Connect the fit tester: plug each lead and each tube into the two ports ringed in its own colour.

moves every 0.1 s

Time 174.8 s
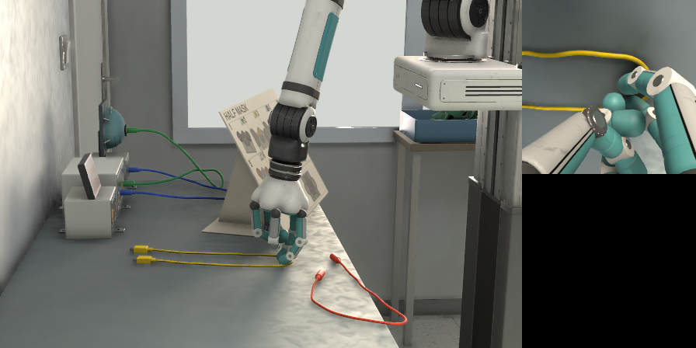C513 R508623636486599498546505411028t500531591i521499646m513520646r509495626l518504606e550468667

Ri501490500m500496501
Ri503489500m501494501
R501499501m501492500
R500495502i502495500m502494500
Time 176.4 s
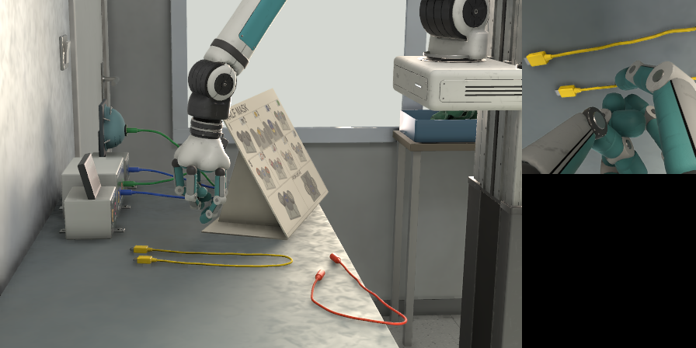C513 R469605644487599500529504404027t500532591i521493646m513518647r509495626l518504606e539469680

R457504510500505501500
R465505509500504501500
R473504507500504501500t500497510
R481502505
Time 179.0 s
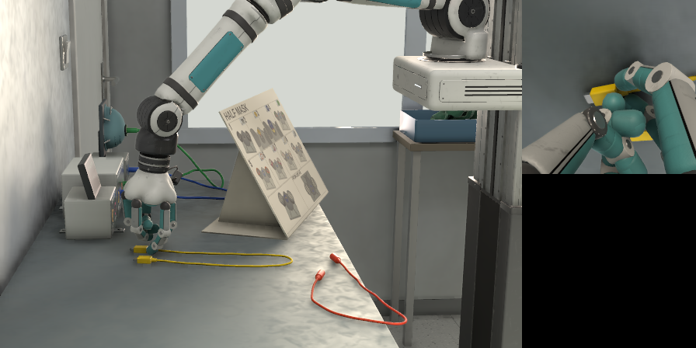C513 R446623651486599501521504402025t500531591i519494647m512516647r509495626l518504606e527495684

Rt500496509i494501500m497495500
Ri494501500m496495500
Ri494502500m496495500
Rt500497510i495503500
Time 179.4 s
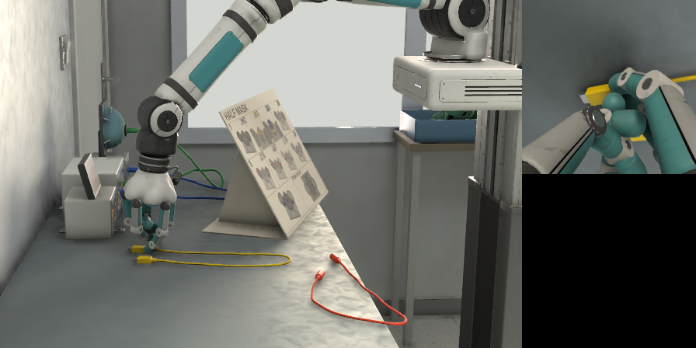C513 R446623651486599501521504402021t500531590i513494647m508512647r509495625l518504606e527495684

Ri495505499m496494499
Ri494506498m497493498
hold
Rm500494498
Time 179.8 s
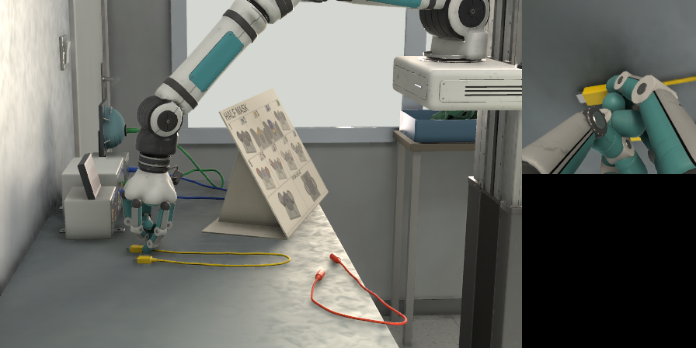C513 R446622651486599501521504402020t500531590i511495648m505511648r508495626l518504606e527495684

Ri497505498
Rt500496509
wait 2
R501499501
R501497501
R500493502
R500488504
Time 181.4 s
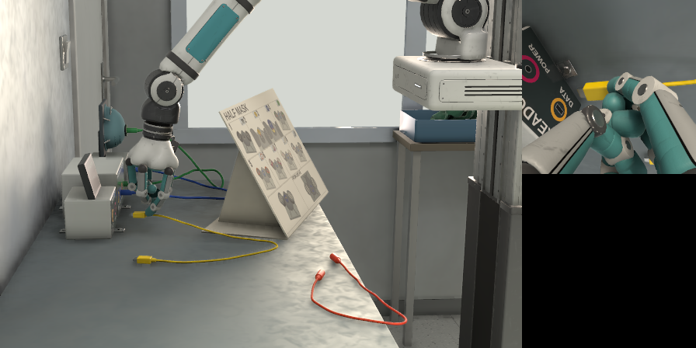C513 R444613683484599499532504405019t500531591i511496648m505509647r509495625l518504606e526480701

R499493555501495501500
R500494555500495500500
R498495553500495500500
R495497549501495501500
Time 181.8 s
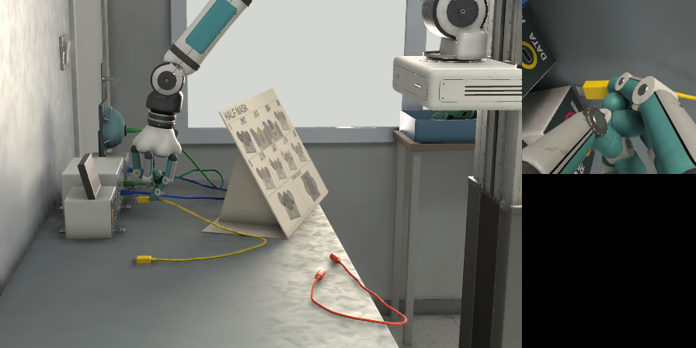C513 R442611709483599498539505408019t500531590i511496648m505509647r509495625l518504606e525477713

R491501540501496501500t500497509
R489505529
R489507516500499500500
R491505506
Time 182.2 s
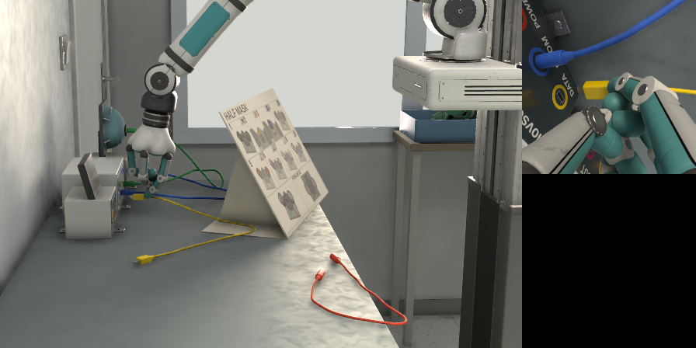C513 R438613719483599498542505410019t500531590i511496648m505509647r509495625l518504606e523481720

R495503501
R499500500500500501500
hold
hold
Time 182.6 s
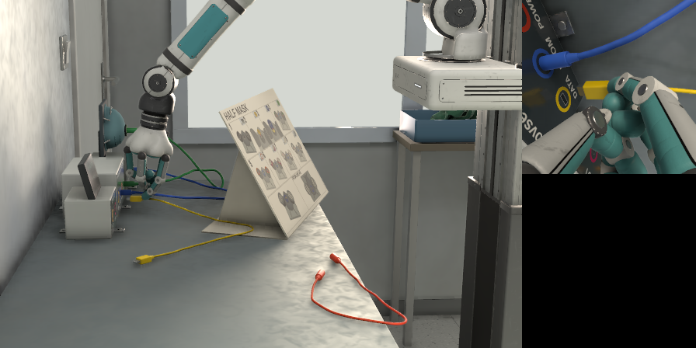C513 R437614719482598498542506410019t500531590i511496648m505509647r509495625l518504606e523482720

R500498501500498500500
R499498500500496501500
R498498499501495501500
R497497498501494501500
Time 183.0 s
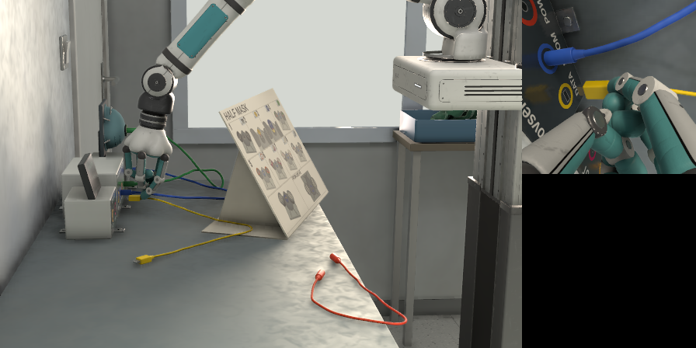C513 R436613719482598498547506412019t500531590i511496648m505509647r509495625l518504606e523482720

R495497499500494501500
R495498500500496501500
R497498500500498500500
hold
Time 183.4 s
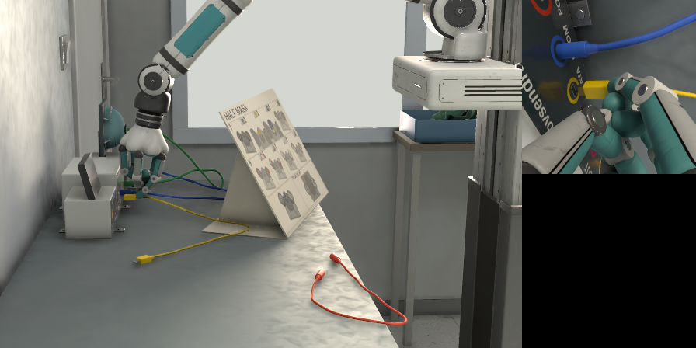C513 R434613718481598497552507415019t500531591i511496648m505509647r509494625l518504606e522483720

hold
hold
R500499501
R498500500
R497500500
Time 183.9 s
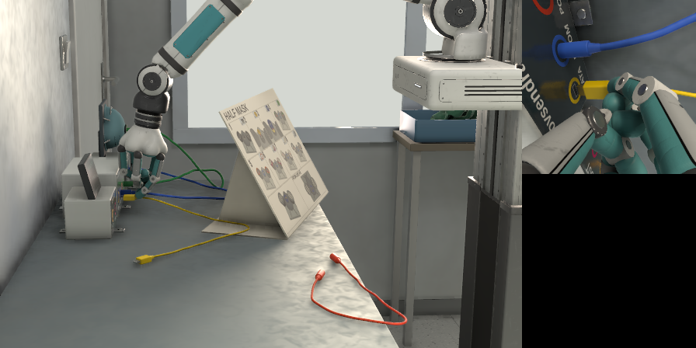C513 R433613718481598497552507415019t500531590i511496648m505509647r509495625l518504606e522484720

R496499500
R495498500
R494497500t500497510
hold
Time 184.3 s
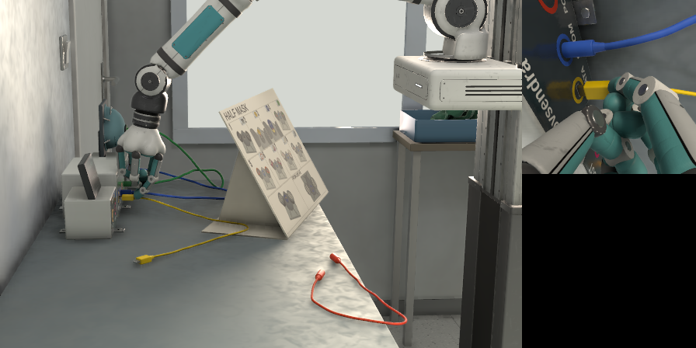C513 R432613718481598497552507415020t500532591i511497648m505510648r509495625l519504605e522485720

Rm500495498
Ri496503498
Rl503503491
Rt500496509
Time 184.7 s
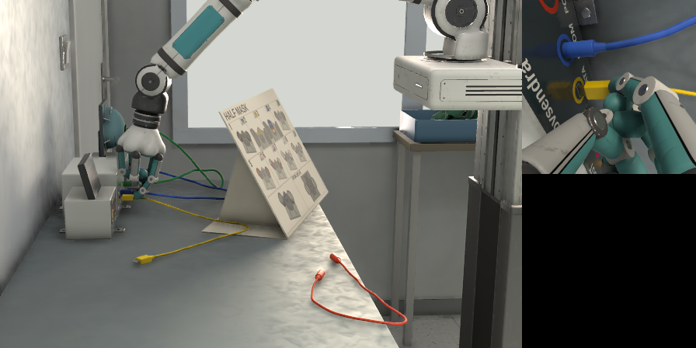C513 R432613718481598496552507415020t500532590i512497648m506510648r509495625l519504606e522485720

R494497501500500501500
R493497501499500503500
R493496501499501505500
R492495501498501507500
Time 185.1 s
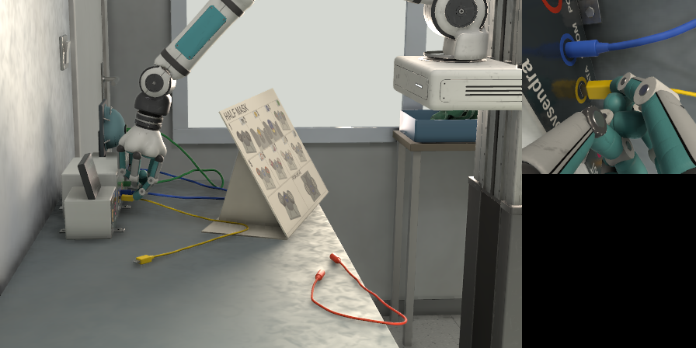C513 R431613718475597496551509415020t500531590i513498649m507511648r509495625l519504605e522484720

R492494501497501510500
R492493502497501512500t500497510
R493494501497501511500i492500496m497493496
R494495501498501509500i490499496m495492495
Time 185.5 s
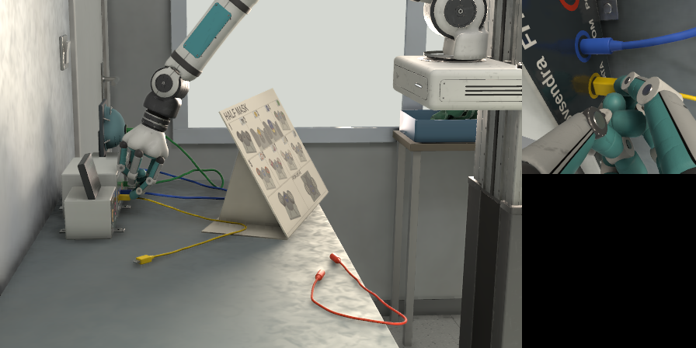C513 R429612718462592492549513414022t500531590i516499649m509512649r509495625l518504606e524480721

R493495501499501507500t500496509
R489495501m494492495
R487496500i489499496
R486497500
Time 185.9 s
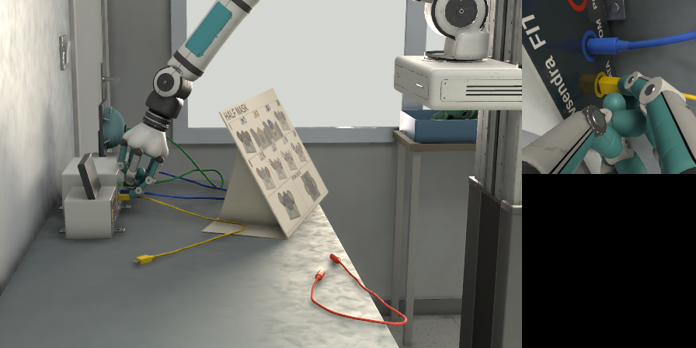C513 R428611718459591491548513413024t500531590i519501650m513514650r509495625l518504606e524480722

hold
R488498500
Rt500497510
hold
Rt500497510
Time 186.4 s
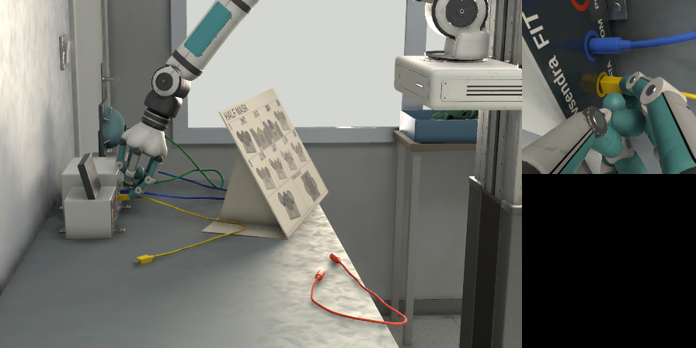C513 R428611718460591491548513413025t500531590i520502651m513515651r509495626l518504607e524480722

R492499500t500497509
R495500500
R500501500t500497509
R505502501
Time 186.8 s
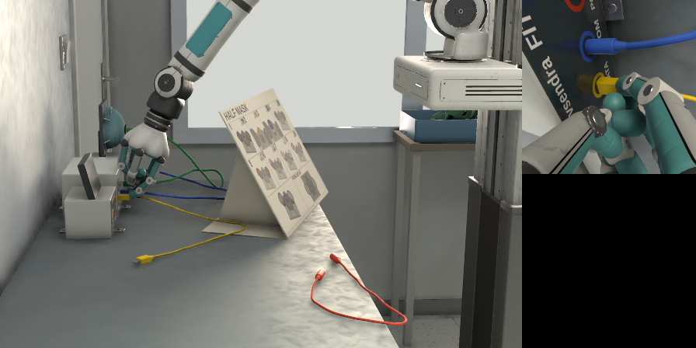C513 R429611718459591492548514413023t500531591i516500650m509513649r509495625l518504606e524479722

R506502501
R506500501t500497509i493500497m497492496
R504498501i497502498m501494498
Ri498504499
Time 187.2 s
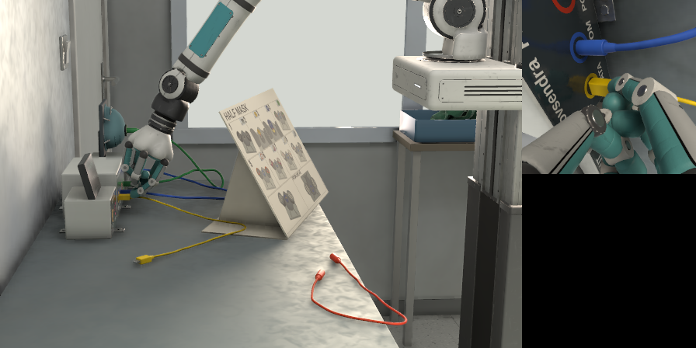C513 R431612718457590492548514413020t500531591i511497648m505511647r509494625l518504606e524478722

Ri494502498m499494497r502491490
Ri494502497
hold
Rm499494497
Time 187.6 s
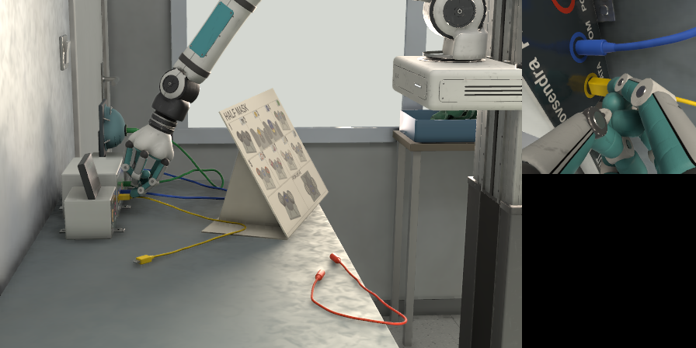C513 R431612718457590492548515413019t500532591i511497648m504510647r509494626l518504607e525478722

R501499501i506498501m504505501
hold
Ri506498501m504504501
Ri506498500m504504500
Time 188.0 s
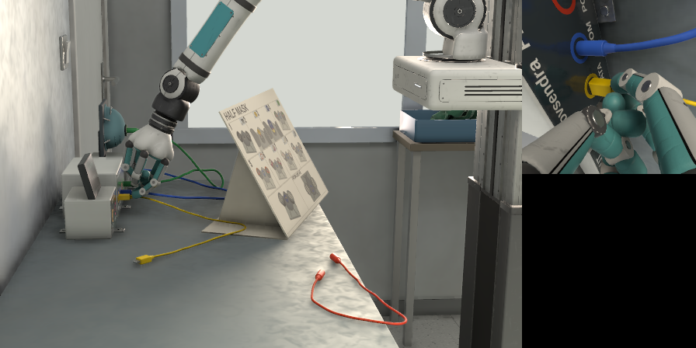C513 R431612719457590492547515413023t500532591i516495649m507514648r509494626l518504606e525478722

Ri506498500m505504500
Rm505504500
Ri505498500m504503500
Ri503499499
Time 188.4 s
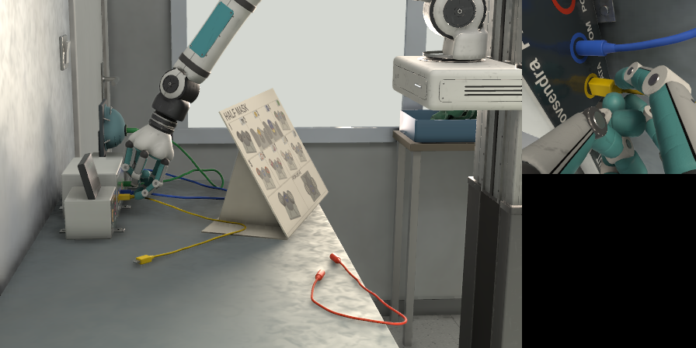C513 R431612718457590492547515413026t500531591i522493649m512518647r509494626l518504607e525478722

Ri501499499
Ri499500498
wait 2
R503495501
R506490500
R510483498
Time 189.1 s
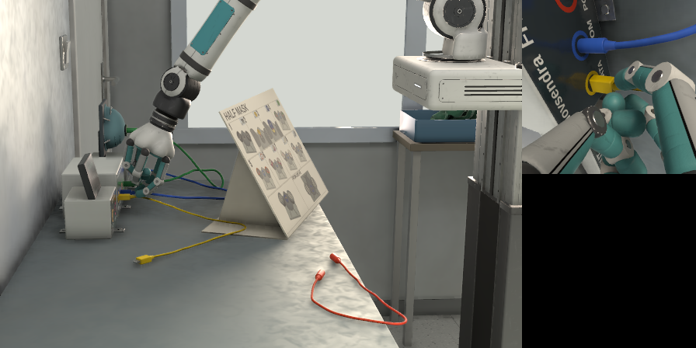C513 R432610718457590492547515413027t500531591i521493647m513518647r509494626l518504607e525476722

R513478494500499500500
R514479481500497498500
R514484466501495496500
R514489456501493495500
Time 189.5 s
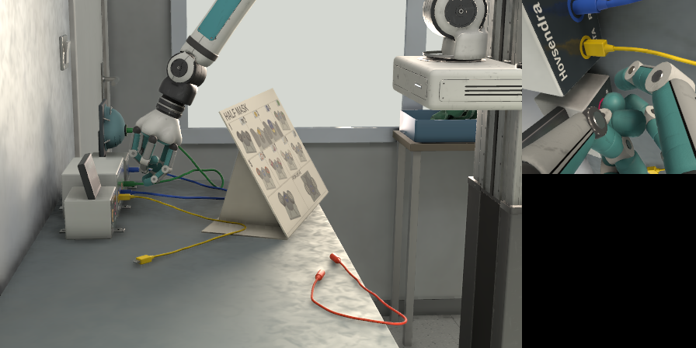C513 R437602710460591491551514415027t500532591i521493647m513518647r509494626l518504607e530468718

R513490452501492495500
R513492451502492494500
R512493450502492494500
R512496450501492495500
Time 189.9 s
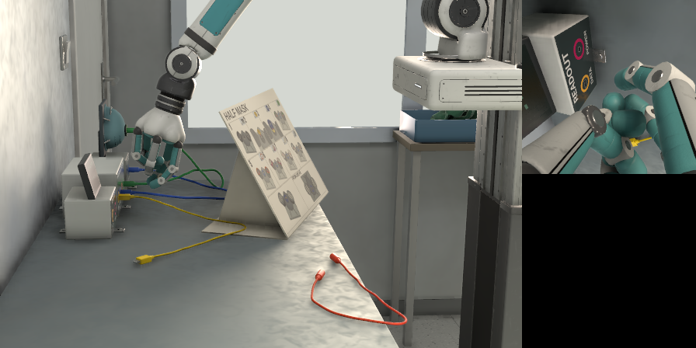C513 R442599691467594489561512421027t500532592i521493647m513518647r509494626l518504606e532466707

R513499450501493495500
R513502451502493495500
R513505451502492495500
R513508451502492495500
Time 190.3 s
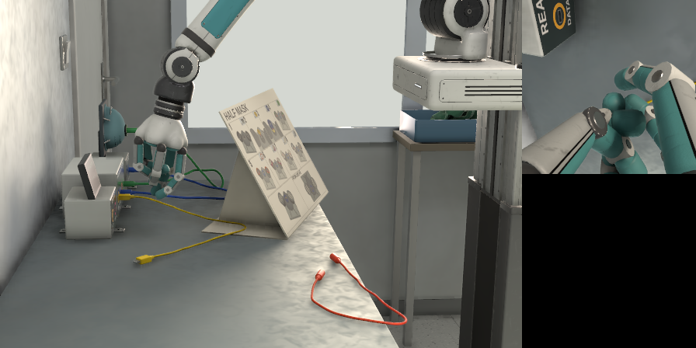C513 R448600667477597489571509430027t500532591i521493647m513518647r509494626l518504607e533468696

R513510452502492495500
R512511454502493495500
R511510458502493496500
R510508465501494497500
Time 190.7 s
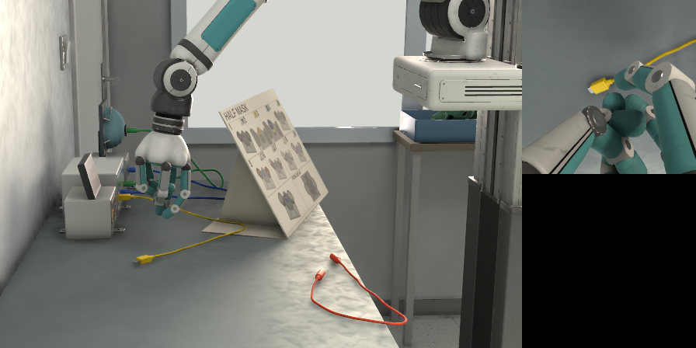C513 R453605647485598491579506438027t500532592i521493647m513518647r509494626l518504606e533476685

R508506472501496497500
R506504481501497498500
R504502489
R502500495500499500500
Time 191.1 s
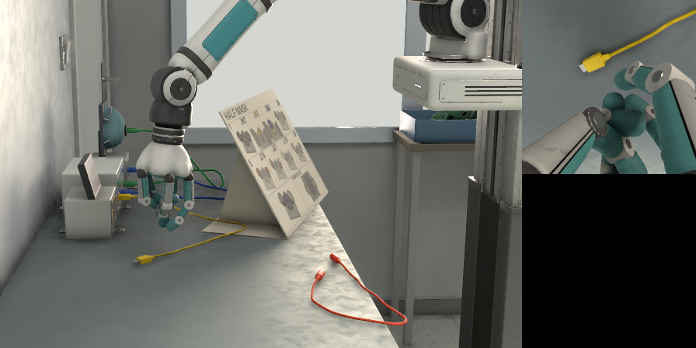C513 R455608638488599492582505442027t500531591i521493647m513518647r509494626l518504607e533481680

hold
hold
hold
R500502502499498500500
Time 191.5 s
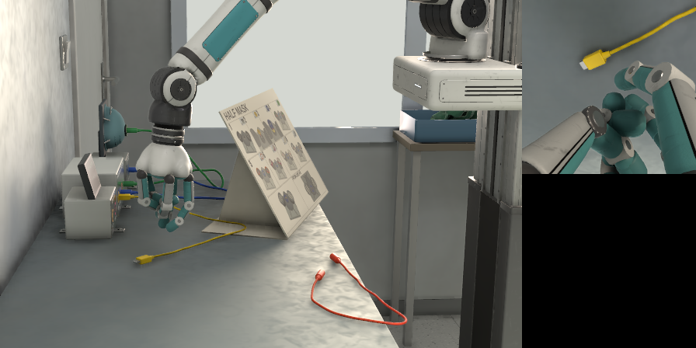C513 R455608637488599492582505443027t500532591i521493647m513518647r509494626l518504606e533481680

R497506502499496500500
R493512502500494500500
R491517502500492500500
R491519502500492500500
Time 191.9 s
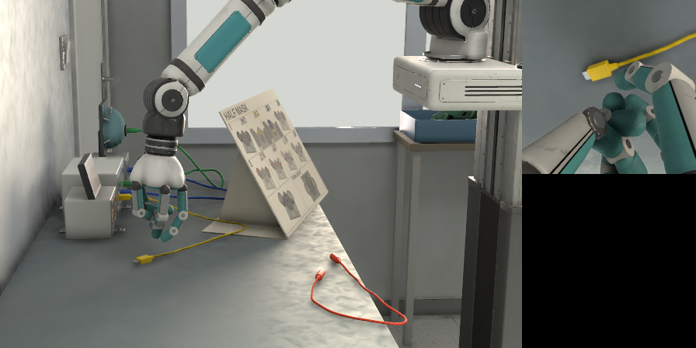C513 R452614637490599490587504451027t500531591i521493647m513518647r509494626l518504607e531488680

R492519501500493500500
R495516501500495500500
R497512501500497500500
R498509500
